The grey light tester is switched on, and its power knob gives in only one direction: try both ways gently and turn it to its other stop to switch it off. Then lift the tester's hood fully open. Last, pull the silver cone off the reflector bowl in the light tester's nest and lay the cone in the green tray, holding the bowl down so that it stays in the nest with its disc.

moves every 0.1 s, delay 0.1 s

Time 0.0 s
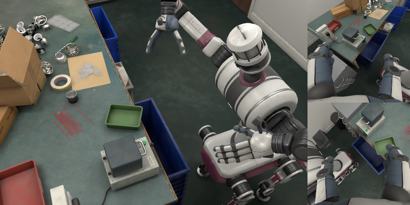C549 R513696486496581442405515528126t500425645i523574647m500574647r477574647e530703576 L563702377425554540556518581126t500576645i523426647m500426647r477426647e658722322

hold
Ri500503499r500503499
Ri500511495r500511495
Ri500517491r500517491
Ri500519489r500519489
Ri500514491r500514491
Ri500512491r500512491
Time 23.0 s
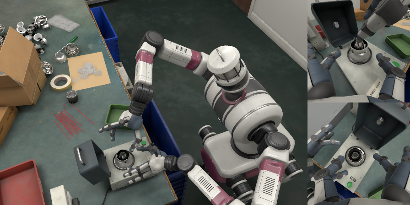C549 R469756408463580453416493553073t500453645i523602629m500544647r477597634e497710515 L480768398410532529534510593090t500555645i523398629m500447647r477398629e584741321

R505508501499504498500
hold
L500500500
hold
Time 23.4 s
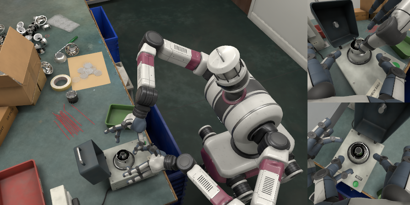C549 R471759408463581454418496558073t500453645i523602629m500544647r477597634e496710515 L480768398410532529534510594090t500555645i523398629m500447647r477398629e584741321

hold
R499504498 L496502501
R498508497 L492506503
R496514494 L486511506
R495518492 L482513508
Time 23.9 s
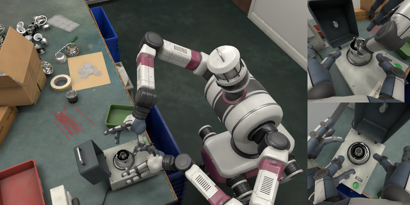C549 R470762407464581454418496558073t500454645i523602629m500544647r477597634e496711513 L476771399410532529534510594090t500555645i523398629m500447647r477398629e580742323

R494518492 L481512507500500501500
R494515493 L484510506
R496510494 L488506504
R497507496 L492504502
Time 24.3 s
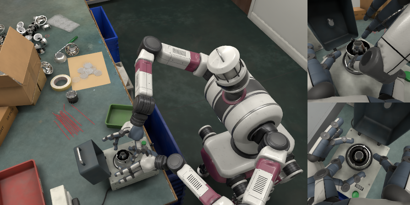C549 R468768404464581454418496558073t500453645i523602629m500544647r477597634e495714510 L469775402410531529534511594090t500555645i523398629m500447647r477398629e574745326

hold
L499501500
L500500500
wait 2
Rt500504500m500495500r500506495 Lt500494500m500505500
hold
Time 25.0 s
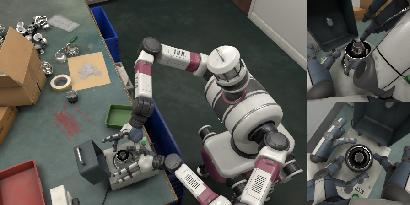C549 R468769404463581454418496558073t500454645i523602629m500544647r477597634e494715510 L469775402410531529534511594090t500555645i523398629m500447647r477398629e574746326

Rt500504500 Lt500495500
Rt500504500m500495500 Lm500505500
Rt500504500m500495500 Lm500505500
Rt500505500m500495500 Lt500498500m500505500
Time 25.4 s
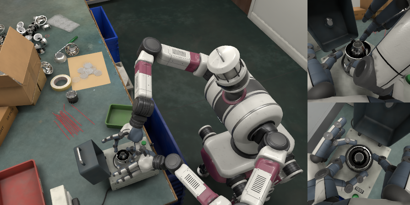C549 R468769404463581454418496558063t500458645i523602629m500539647r477603629e494715510 L469775402410531529534511593079t500550645i523398629m500453647r477398629e574746326

Rt500505500m500495500 Lt500497500m500505500
Rt500505500m500495500 Lt500496500m500505500
Rt500505500m500495500 Lt500496500m500505500
Rt500501500m500498500 Lt500496500m500505500
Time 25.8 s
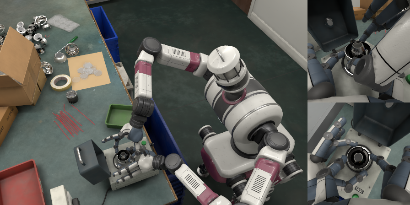C549 R468769404463581454418496558054t500462645i523602629m500534647r477603629e494715510 L469775402410531529534511594071t500547645i523398629m500459647r477398629e574746326

Rt500512497i500498502m500481495r500498502 Lm500505500
Rt500524493i500496504m500463486r500495504 Lt500495500m500501500
Rt500533489i500494505m500453478r500492507 Lt500495500
Ri500494505 Lt500488499i500502502m500518497r500502502
R500500500t500533489i500494505m500453478r500494505 Lt500477496i500505504m500536489r500505504
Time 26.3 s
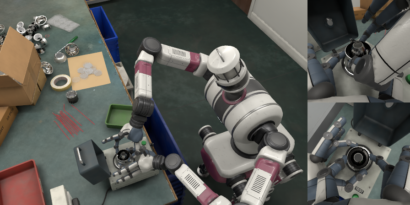C549 R468769404463581454418496558050t500465645i523598633m500532646r477598634e494715509 L469775402410531529534511594065t500544645i523398629m500461647r477398629e574746326

Ri500493505r500493505 Lt500467492i500506505m500549480r500506505
Ri500493505 Li500506505r500506505
Ri500493504r500496503 Lt500465490i500506505m500547479r500506505
Ri500493504r500496502 Lt500465490i500507505r500507505
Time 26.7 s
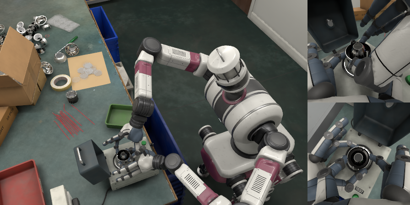C549 R468769404463581454418496558049t500465644i523590639m500532646r477590639e494715509 L468775402409531529534511593057t500541645i523403634m500466646r477404634e574746326

Ri500494504 Li500507505r500507505
Ri500493504r500498501 Li500507504m500547479r500507504
Rr500496502 Li500507504r500507504
Ri500498501r500495503 L501504500i500507504r500507504
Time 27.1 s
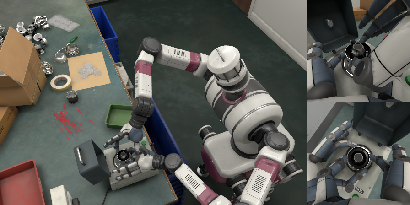C549 R468769404463581454418496558049t500465644i523583643m500532646r477587641e494715509 L468775402409531529534511594056t500540644i523412640m500466646r477412640e574746326

Ri500499500 L501506500i500507504r500507504
R500499500 L501507499i500507503r500507503
R500498500 L501508499
R500496500i500497501 L501509499
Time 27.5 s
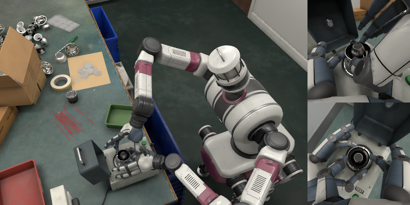C549 R468769404463581454418496558049t500465644i523581644m500532646r477582644e494715509 L468775402409530529534511593056t500540644i523420644m500466646r477420644e574746326

R500494500
R500492500
R500490500500499500500
R500492501
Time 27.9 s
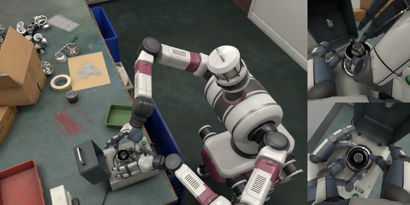C549 R468767403463581454418496558049t500465644i523578645m500532646r477582644e495714510 L468775402409530529534511593056t500540644i523422644m500466646r477422644e574746326

R499495500
R498494500
R497493500
R495494500
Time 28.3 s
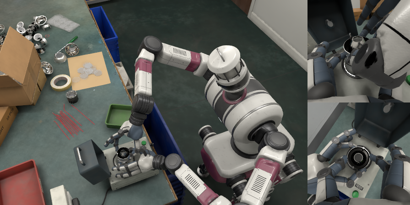C549 R468764404464581454418496557049t500465644i523578645m500532646r477582644e495713510 L468775402409530529534511593056t500540644i523422644m500466646r477422644e574746326

R495495501
hold
hold
hold
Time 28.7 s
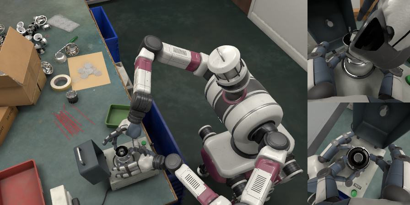C549 R466762404464581454418496557049t500465644i523578645m500532646r477582644e495713510 L468775402409530529534511593056t500540644i523422644m500466646r477422644e574746326

hold
hold
R499500499
hold
hold
R499501499
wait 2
R501496500 L501507499t500482497m500526493
R503491502 L501506499t500499500m500501500
R505484510 L501504499t500502500m500499500
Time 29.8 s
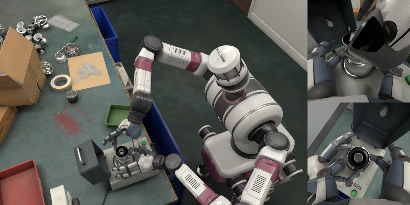C549 R467761404464581454418496557049t500465644i523578645m500532646r477582644e496712510 L468775402409530529534511593057t500540644i523422644m500465646r477422644e574746326

R507481521501501501500 L500503499t500503500m500498500
R506485536 Lt500503500m500498500
R503493548501501501500e502508545 L501502499t500507500i500493497m500491500r500493497
R500500555501501501500e502517551 L501501500t500515500i500487493m500483500r500487493
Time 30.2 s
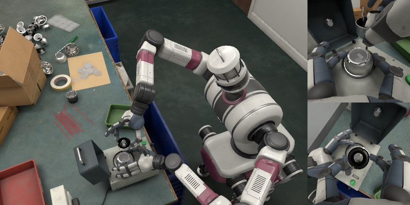C549 R469755413463581455419495558049t500465644i523578645m500532646r477582644e497709519 L469775402409531529534511594063t500543645i523422644m500462646r477422644e574746326

R498504557502502501500 L503499499t500516500i500486492m500484500r500486492
R497507556e509519551 L507495498t500508500i500487491m500492500r500487491
R496511555502501501500e510525549 L512493496t500501500i500489492r500489492
R492518554502502501500e513526547 L520490493t500497500i500492494m500501500r500492494
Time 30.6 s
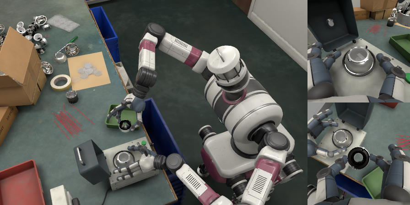C549 R469756439460581456420492559049t500465644i523578645m500532646r477582644e500719545 L471774401409531529534511594093t500557645i523406636m500447646r477406636e576744325

R491519552502502501500e517523544 L529484489500500499500i500495496r500495496
R491522550502502501500 L536482484500500498500i500496497r500496497
R490526547502502501500 L537484479499500497500
R493533534 L539486476498500496500i500497498r500497498
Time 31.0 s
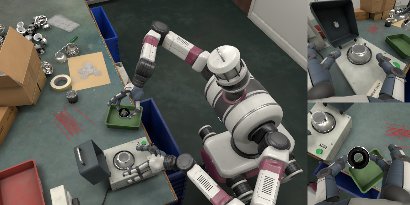C549 R465764461457580459422489561049t500465644i523578645m500532646r477582644e508728563 L484767396410532529534510594089t500554645i523399630m500447646r477399630e590738319

R496535519 L540485475498500495500
R499531508 L539485475499500495500
R500522502 L536487477499500495500
R500511500 L528490483499500496500
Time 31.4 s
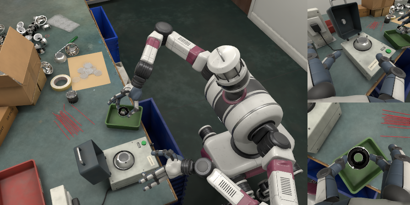C549 R463777468457581460422489562049t500465644i523578645m500532646r477582644e511734568 L500761386412538528534510593089t500554645i523397629m500447646r477397629e611732315

L519493489499500497500
L508497494
L502500498
hold
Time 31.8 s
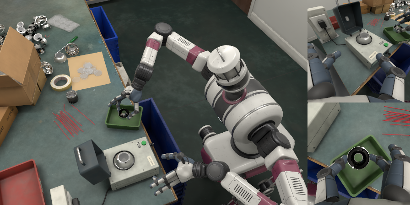C549 R463779468457581460422489562049t500465644i523578645m500532646r477582644e511734568 L507758382413541527534510593089t500554645i523397629m500447646r477397629e618731314

hold
R500500500500500501500 L500500500
hold
hold
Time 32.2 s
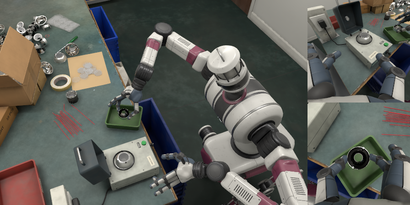C549 R463779468456580460422488562049t500465644i523578645m500532646r477582644e511734568 L507758382413541527534510593089t500554645i523397629m500447646r477397629e618731314

hold
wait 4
R501506500
R501513500
R501522500500501500500
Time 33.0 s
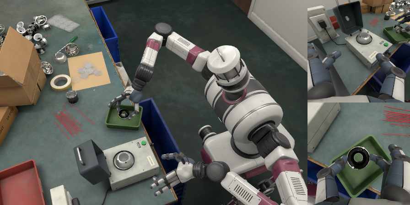C549 R463781468456580460422488562049t500465644i523578645m500532646r477582644e511735568 L507758382413541527534510593089t500554645i523397629m500447646r477397629e618731314

R501528500
R501528500
R500523500
R500515500
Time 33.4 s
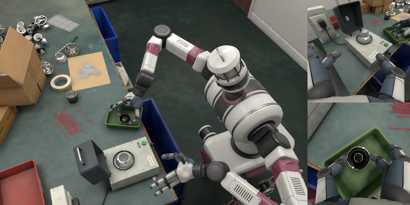C549 R463792468456580460423488562049t500465644i523578645m500532646r477582644e510738568 L507758382413542527534510593089t500554645i523397629m500447646r477397629e618731314

R500509500
R500504500
hold
hold
Rt500494500m500499500
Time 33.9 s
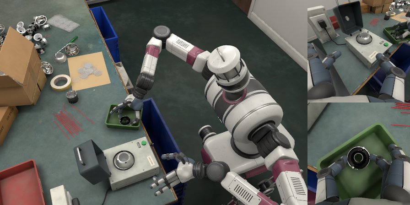C549 R464794468456580460423488562049t500465644i523578645m500532646r477582644e510739568 L507758382413541527534510593089t500554645i523397629m500447646r477397629e618731314

R500502500501500500500t500491500m500518501
Rt500488500
Rt500488500m500518500
R500502500m500518498
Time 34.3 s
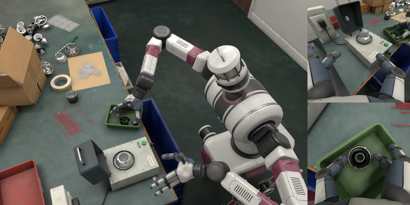C549 R464794468456580460423488563071t500460644i523578645m500548647r477582644e510739567 L507758382413541527534510593089t500554645i523397629m500447646r477397629e618731314

Rt500493501m500513499
Rt500498501m500510499
Rt500503501m500504500
Rt500510500
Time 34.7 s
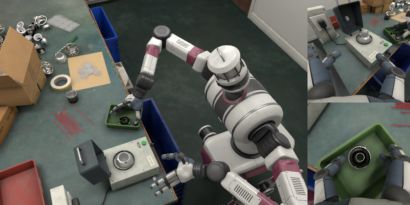C549 R464794468456580460423489562087t500457644i523578645m500562646r477582644e510739567 L507758382413541527534510593089t500554645i523397629m500447646r477397629e618731314

Rt500518498
hold
hold
Rt500508499
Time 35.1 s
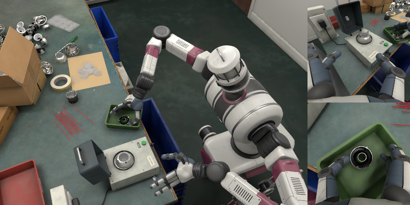C549 R464794468456581461423488562072t500472643i523578645m500562646r477582644e510739567 L507758382413541527534510593089t500554645i523397629m500447646r477397629e618731314

Rt500505499
hold
hold
hold
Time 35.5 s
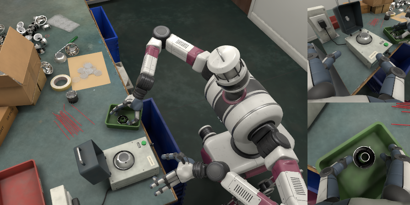C549 R463794468456581461423488562068t500477642i523578645m500562646r477582644e510739567 L507758382413541527534510593089t500554645i523397629m500447646r477397629e618731314

R500493500t500501500
R501485499
R502473499
R504463499
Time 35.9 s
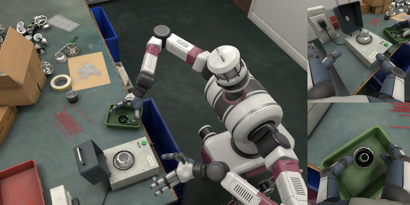C549 R464788468455580461423488562067t500477642i523578645m500562646r477582644e510736567 L507758382413541527534510593089t500554645i523397629m500447646r477397629e618731314

R509456502e505489504
R515455506
R520456509
R522458509e509493508
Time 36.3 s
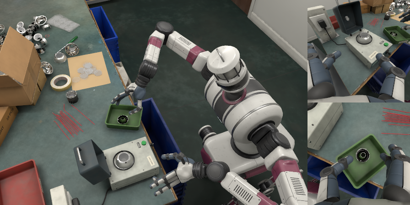C549 R470769470455580461423488562067t500477642i523578645m500562646r477582644e513732570 L507758382413541527534510593089t500554645i523397629m500447646r477397629e618731314

R518467508e506498506
R511479506e503498502
R505490502e501500502
hold
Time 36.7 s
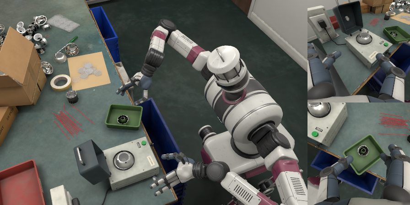C549 R475759472455580461423488562067t500477642i523578645m500562646r477582644e515731571 L507758382413541527534510593089t500554645i523397629m500447646r477397629e618731314

hold
hold
hold
hold
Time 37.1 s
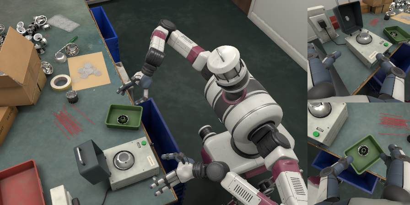C549 R475759472456581461423488562067t500477642i523578645m500562646r477582644e515731571 L507758382413541527534510593089t500554645i523397629m500447646r477397629e618731314

R500500500
hold
hold
hold
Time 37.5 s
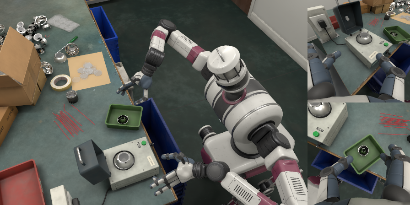C549 R475759472456581461423488562067t500477642i523578645m500562646r477582644e515731571 L507758382413541527534510593089t500554645i523397629m500447646r477397629e618731314

done
